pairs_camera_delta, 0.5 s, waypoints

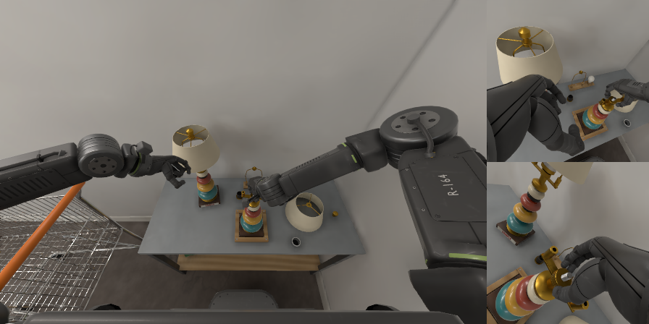R 41 126 619, 0 67 74, -29 -71 65, 29, tips 13 18 105, 20 60 106, 6 60 106, -8 34 55, -18 33 50. L -161 49 472, 64 67 37, -3 50 -86, 23, tips 13 -15 91, 14 -64 91, 5 -37 63, -8 -33 55, -18 -33 50. Base. Head 0 48. Camera 856, 0 -67 -74

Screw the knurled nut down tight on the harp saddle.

R: position x=+1 y=-1 z=+0 rotation rx=+0.5 ry=-9.9 rz=-10.2 grip=-2 thumb thumb_x=+0 thumb_y=+2 thumb_z=+0 index index_x=+0 index_y=-2 index_z=+0 middle middle_x=+0 middle_y=-2 middle_z=+0 ring ring_x=+0 ring_y=+0 ring_z=+0 little little_x=+0 little_y=+0 little_z=-1 | L: position x=+0 y=+0 z=+0 grip=+1 thumb thumb_x=+0 thumb_y=+0 thumb_z=+0 middle middle_x=+0 middle_y=+0 middle_z=+0 ring ring_x=+0 ring_y=+0 ring_z=+0 little little_x=+0 little_y=+0 little_z=+0 | base forward=+0 left=+0 turn_left=+0.0
